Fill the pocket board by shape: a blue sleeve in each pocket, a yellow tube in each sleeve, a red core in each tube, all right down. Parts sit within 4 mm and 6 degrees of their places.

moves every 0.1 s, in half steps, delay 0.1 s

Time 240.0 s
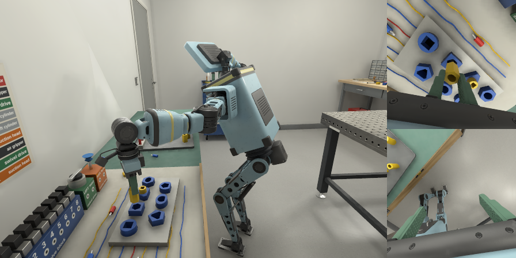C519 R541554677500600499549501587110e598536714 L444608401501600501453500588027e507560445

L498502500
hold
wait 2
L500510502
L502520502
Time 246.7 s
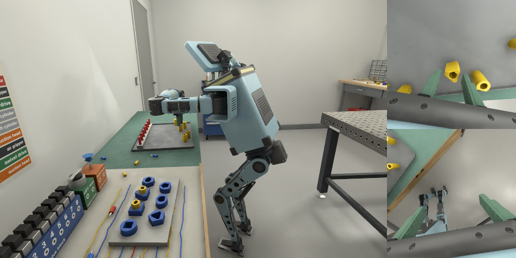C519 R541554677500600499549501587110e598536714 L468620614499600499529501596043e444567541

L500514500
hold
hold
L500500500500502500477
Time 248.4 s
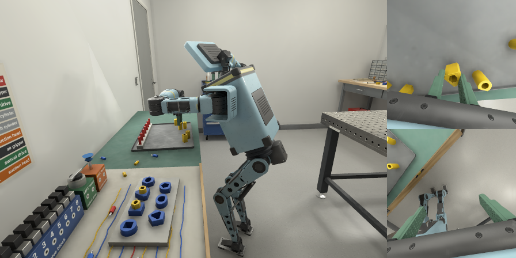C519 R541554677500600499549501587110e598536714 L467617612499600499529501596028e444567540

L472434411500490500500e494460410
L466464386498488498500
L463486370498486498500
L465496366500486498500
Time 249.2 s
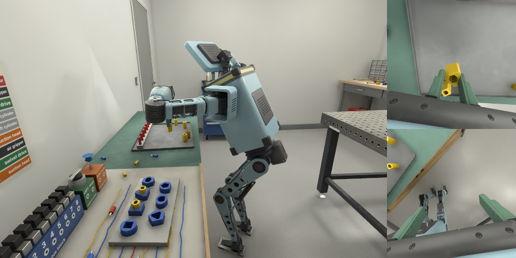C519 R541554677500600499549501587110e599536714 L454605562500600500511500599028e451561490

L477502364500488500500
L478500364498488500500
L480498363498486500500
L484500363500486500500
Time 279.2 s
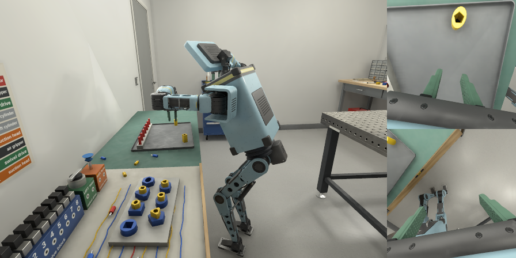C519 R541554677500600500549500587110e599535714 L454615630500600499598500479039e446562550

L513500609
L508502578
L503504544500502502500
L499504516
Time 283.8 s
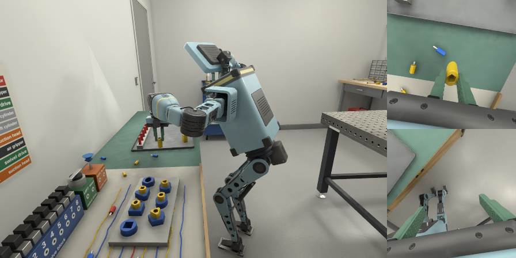C519 R541554677500600499549501587110e598536714 L449607505500600500600500498023e498564447

L489500354498494500500e578506484
L489500354498492500500e563504490
L489500356498492500500e548500494
L492502360498494500500e536482496
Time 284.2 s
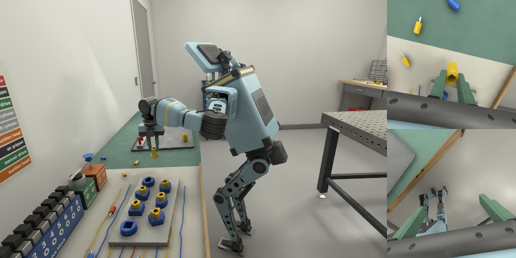C519 R541554677500600499549501587110e598536714 L447606473500600500600500503023e516566443

L491500376498496500500
L492500398498496500500
L494506436
L495510468
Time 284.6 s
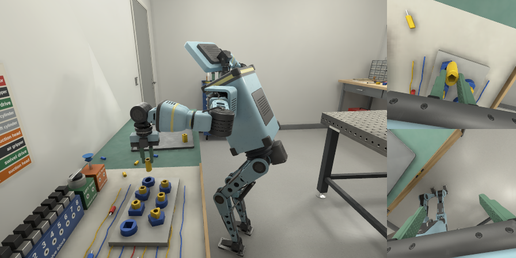C519 R541554677500600499549501587110e598536714 L446607447501600501600499507023e522563442

L496508490
hold
hold
hold
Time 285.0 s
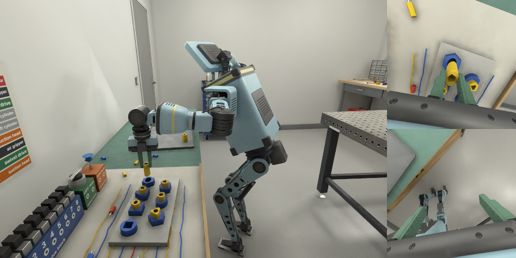C519 R541554677500600499549501587110e598536714 L446608442501600500600499507023e522562442

hold
L500510500
L500520500
L500524500
L500524500
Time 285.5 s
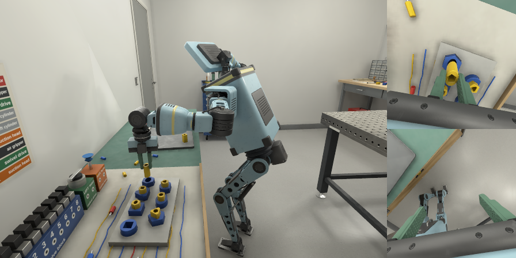C519 R541554677500600499549501587110e598536714 L445610442501600500600499507023e522562442

L500520500
L500514500e506508501
L500516500e506510501
L500522500
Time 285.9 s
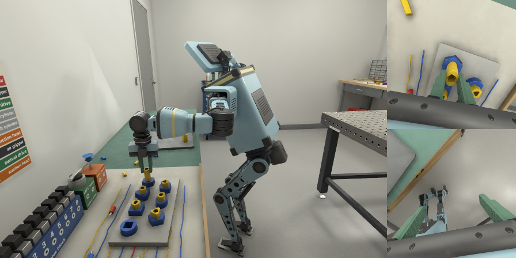C519 R541554677500600499549501587110e598536714 L445615442500600500600500507023e522563442

L500528500
L500532500
L500528500
L500520500500498502500
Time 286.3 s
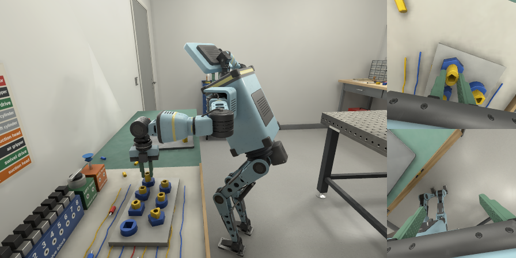C519 R541554677500600499549501587110e598537714 L445621442501600500600499507023e522564443

L500510500
L500504500
hold
hold
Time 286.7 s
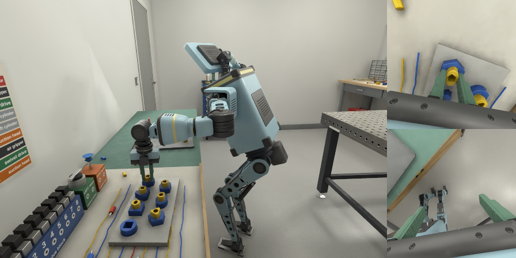C519 R541554677500600499549501587110e598537714 L445623442500600500600500508023e523564443

L500504500500500500511
hold
hold
L500500500
L500488500
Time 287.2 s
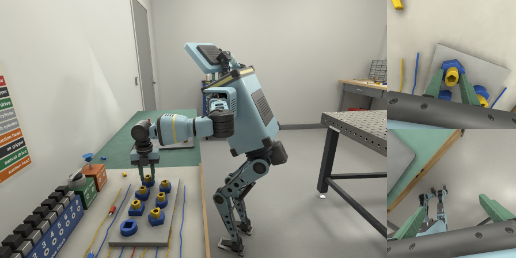C519 R541554677500600499549501587110e598537714 L445624442500600500600500508034e523564443

L500470500e502502500
L497460507500500500505
L493462519
L487476547500496498500
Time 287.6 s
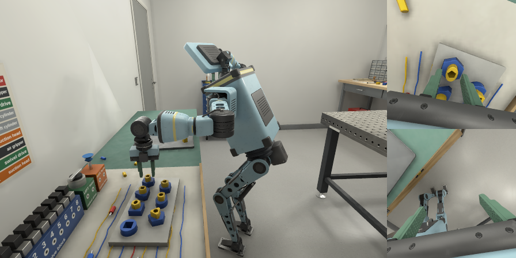C519 R541554677500600499549501587110e598537714 L445618443499600500600501508039e523564442

L477490583500492498500
L473498612500490500500e458504503
L474500632500488500500e446506506
L480500643500488500500e437502510
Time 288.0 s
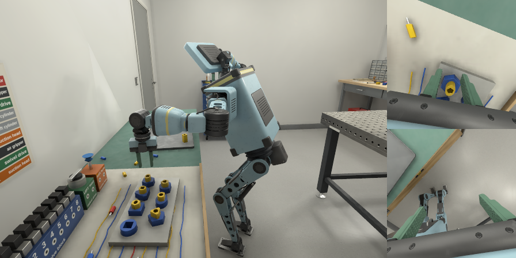C519 R541554677500600499549501587110e598536714 L441615459500600499599500513039e516563443

L491502647502488500500e431506515
L497498646502486502500
L507502647502486500500
L513500646502488500500
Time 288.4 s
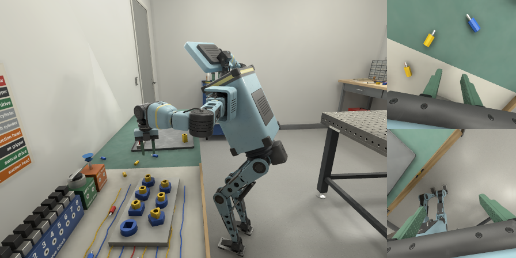C519 R541554677500600499549501587110e598536714 L438615490499600499597501523039e501564446

L521500645500488500500
L531500643500486500500
L538500640502486500500
L546500639502486498500
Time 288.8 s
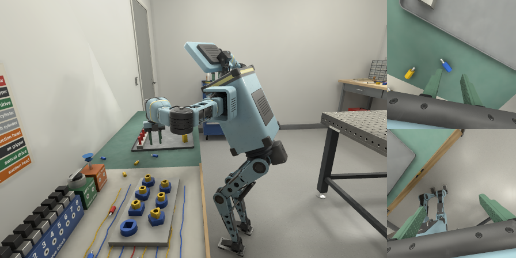C519 R541554677500600500549501587110e598536714 L442615522499600499595501532039e481564456

L554500635502486498500e402502594
L562500634500486500500e405498604
L569500629500486500500e412496621
L578500623502488500500
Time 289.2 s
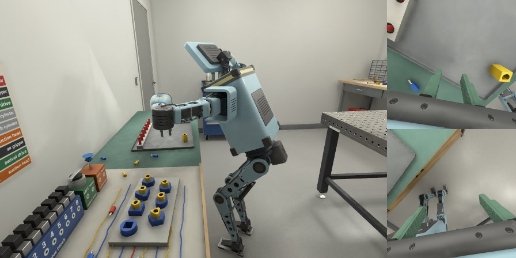C519 R541554677500600500549501587110e598536714 L453615551499600499591501541039e459564475

L583498616502488500500
L581500605500488500500
L575502587500488498500e469496624
L556500562
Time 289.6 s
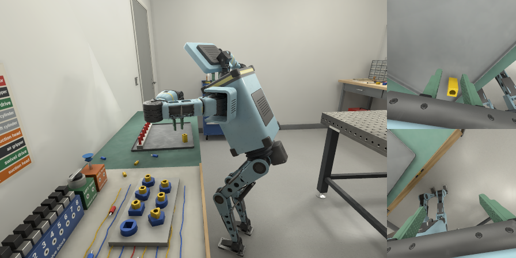C519 R541554677500600500549501587110e598537714 L470615577499600499587502549039e445564505

L532500533502496500500
L514502512
L505500503
hold
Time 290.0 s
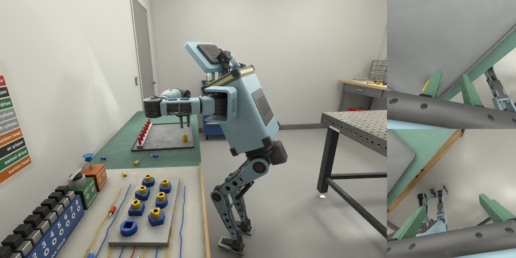C519 R541554677500600499549501587110e598536714 L478615586499600499585502553039e443564518

hold
B499502500
B495508500
B491516500
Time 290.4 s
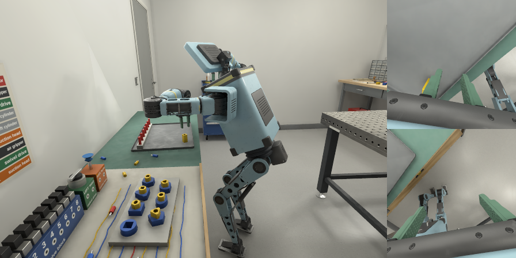C519 R541554677500600499549501587110e598536713 L479615586499600499585501552039e443564518

B487524500
B484529500
B483530500
B485527500
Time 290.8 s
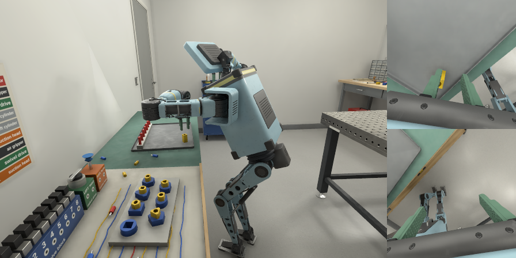C519 R541554664500600499549501587110e598536703 L478615573499600499585501552039e443564508

B487522500
B491515500
hold
hold
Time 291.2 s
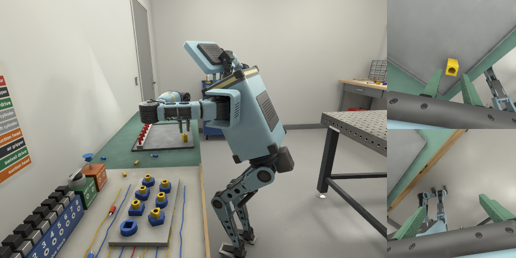C519 R541554653500600500549500587110e598536691 L479615562499600500585501552039e443564496

hold
hold
hold
L500500498500498500500
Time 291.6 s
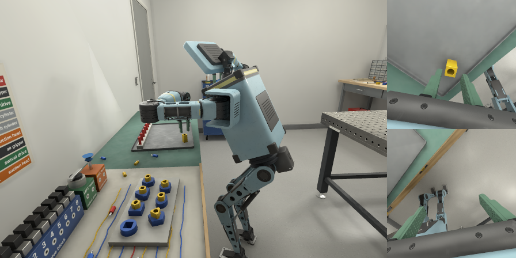C519 R541554655500600499549501587110e598536691 L479615564499600499585501552039e443564496

hold
hold
hold
hold
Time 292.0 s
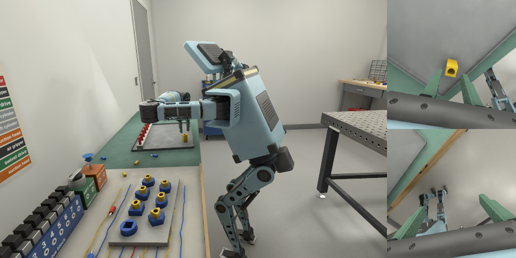C519 R541554655500600499549501587110e598536691 L479615564499600499585501553039e443564496

L500514498
L500526498
L500530498
L500528500
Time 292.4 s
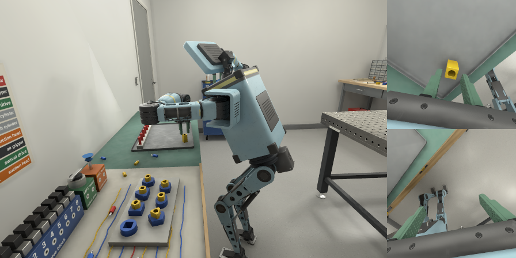C519 R541554654500600499549501587110e598536691 L479619563499600499585501553039e443566496

L500522500
L500512500
L500506500
hold
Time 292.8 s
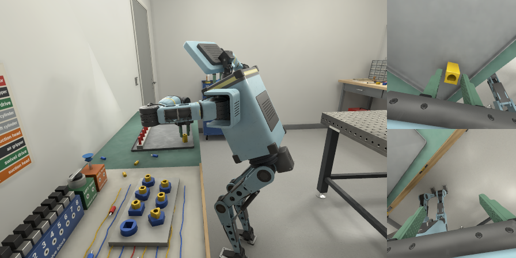C519 R541554654500600499549501587110e598536691 L478623563499600499585501553039e443568496

hold
L500500500500500500477
hold
hold
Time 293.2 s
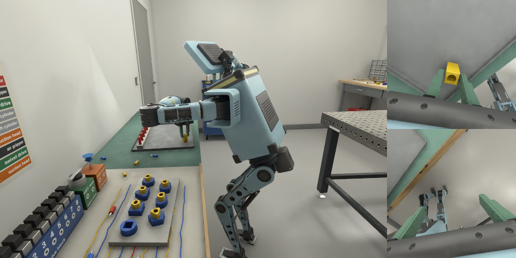C519 R541554654500600499549501587110e598536691 L479623563499600499585501553026e443569496

hold
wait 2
L498484498
L493464493
L476434475500496500500
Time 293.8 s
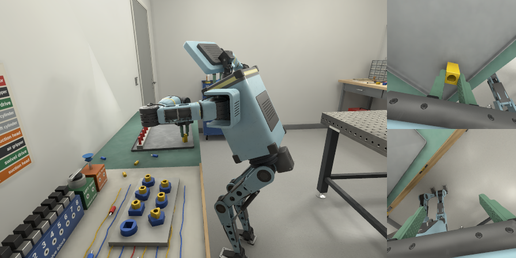C519 R541554654500600499549501587110e598536691 L478622563499600499585501553025e443568496

L457416456500490500500
L436430431500486500500e523460399
L421458409500484500500
L417482396500482500500
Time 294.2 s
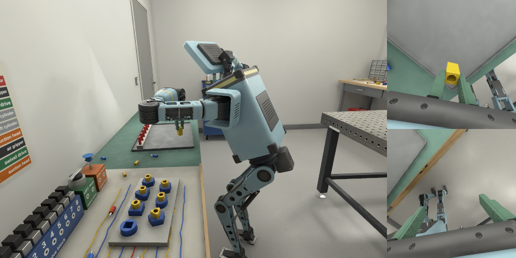C519 R541554655500600499549501587110e598536691 L470607554499600500581501558025e445560482

L420496389500480500500
L423500387500480500500
L429500382498480500500
L434500377498480502500
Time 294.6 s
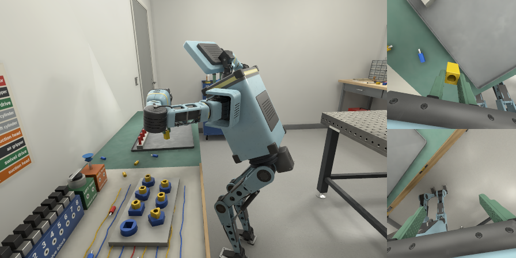C519 R541554654500600499549501587110e598536691 L453605530500600500572500569025e459562454

L440500376498480502500
L448500373500480500500
L451500372500480500500
L457500369498480502500e573502450
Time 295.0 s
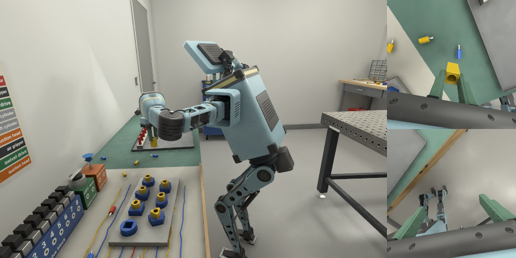C519 R541554654500600499549501587110e598536691 L440605503500600500561500579025e476563436

L465500368498480500500e566508459
L471500365500480500500
L477500364498480500500
L482500363498482500500
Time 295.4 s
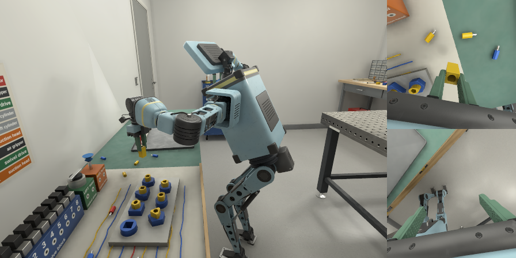C519 R541554654500600499549501587110e598536691 L432604474500600501548499588025e492564427

L489500364498482500500e550502482
L494500361498480500500e541506488
L501500362498480500500e533506491
L507500363498480500500e529502491
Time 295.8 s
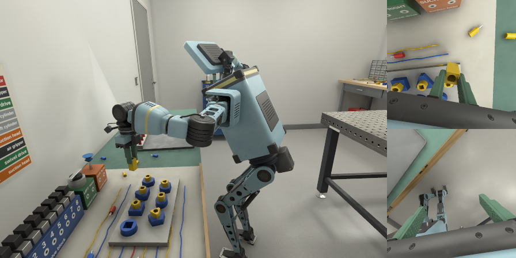C519 R541554654500600499549501587110e598537691 L430605444501600500535500594025e503564423

L513498362498480502500e523498492
L521500365498480500500e517498495
L527502366498480498500
L532498367498480500500
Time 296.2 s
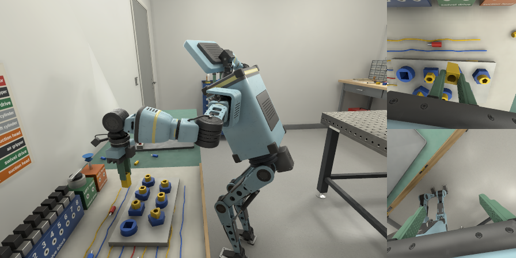C519 R541554654500600499549501587110e598536691 L433605414501600501520499598025e508564422

L537500373498482500500
L535506391498484500500
L529510416498488500500e490500502
L518514449498492500500e492506501
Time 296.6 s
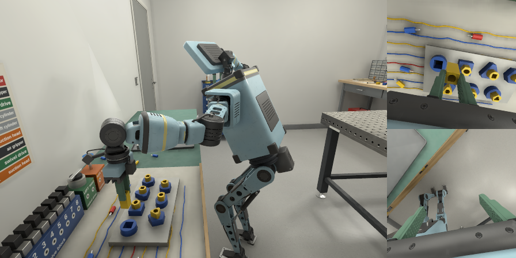C519 R541554654500600499549501587110e598536691 L441605387501600501507499600025e509562422

L508520476
L501514492
hold
hold
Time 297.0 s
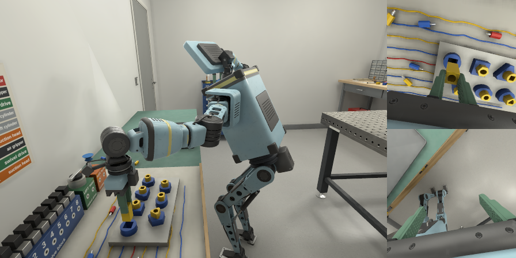C519 R541554654500600499549501587110e598536691 L444608380501600500503500600025e508563422

hold
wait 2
L498500502
hold
hold
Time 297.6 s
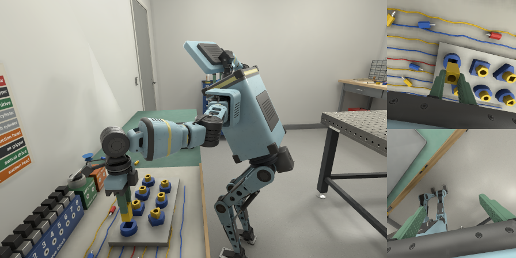C519 R541554654500600499549501587110e598536691 L444608380501600500503500600025e508563422

hold
L498510500
L498520500
L498524500
L500522500500498500500
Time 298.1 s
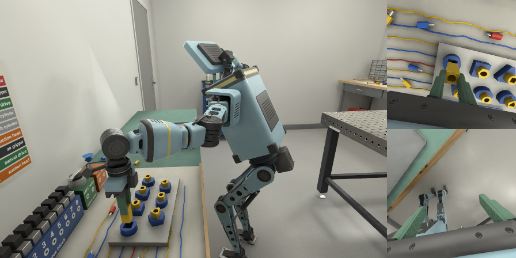C519 R541554654500600499549501587110e598536691 L444611380501600500503500600025e508564422

L500518500
L500514500
L500516500
L502522500
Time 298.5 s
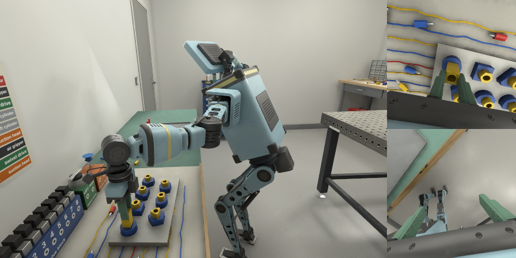C519 R541554654500600499549501587110e598536691 L444615380501600500503500600025e508564422

L500528500
L500532500
L500528500
L500520500e500512500
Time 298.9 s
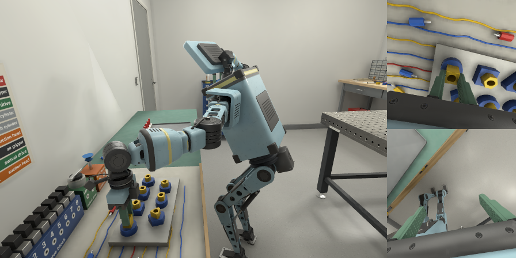C519 R541554654500600499549501587110e598536691 L444621380501600500503500600025e508566422

L500510500
hold
hold
L500504500500500500511
